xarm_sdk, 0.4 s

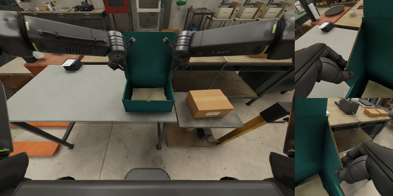R 594 -143 275, 29 27 -92, 59 -81 -6, 1, tips 16 29 105, 19 48 106, 5 39 103, -9 36 47, -18 35 43. L 595 131 274, 29 -27 -92, -58 -81 6, 1, tips 18 -30 105, 21 -47 107, 5 -40 103, -8 -36 47, -19 -36 43. Base. Head 0 50. Camera 131 0 578, 64 0 -77, 0 -100 0
right.set_servo_cartesian([594.0, -143.4, 274.8, -176.5, -23.3, 34.6])
right.set_gripper_position(14)
right.move_thumb(15.7, 29.5, 104.6)
right.move_index(18.7, 47.6, 105.7)
right.move_middle(5.2, 39.1, 103.2)
right.move_ring(-8.7, 36.2, 47.2)
right.move_little(-18.3, 35.3, 42.8)
left.set_servo_cartesian([595.4, 131.1, 274.3, 176.5, -23.3, -34.3])
left.set_gripper_position(12)
left.move_thumb(17.5, -29.9, 105.4)
left.move_index(21.3, -47.4, 107.0)
left.move_middle(4.9, -39.9, 102.5)
left.move_ring(-8.2, -35.9, 47.1)
left.move_little(-18.5, -35.5, 42.8)
base.move(0.0, 0.0, 0.0)
head.move(0.0, 49.9)

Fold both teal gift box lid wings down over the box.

right.set_servo_cartesian([577.4, -142.7, 259.8, -177.7, -25.8, 36.2])
right.set_gripper_position(0)
right.move_thumb(8.9, 40.1, 100.6)
right.move_index(18.7, 38.6, 102.7)
right.move_middle(4.2, 39.1, 103.2)
right.move_ring(-9.0, 35.6, 47.0)
right.move_little(-18.0, 35.3, 42.7)
left.set_servo_cartesian([579.1, 127.6, 260.3, 177.6, -25.7, -35.8])
left.set_gripper_position(0)
left.move_thumb(8.5, -45.8, 99.5)
left.move_index(18.2, -36.3, 102.9)
left.move_middle(4.9, -39.7, 102.4)
left.move_ring(-8.2, -36.1, 47.0)
left.move_little(-18.3, -35.6, 42.8)
base.move(0.1, 0.0, 0.0)
head.move(0.2, 50.0)
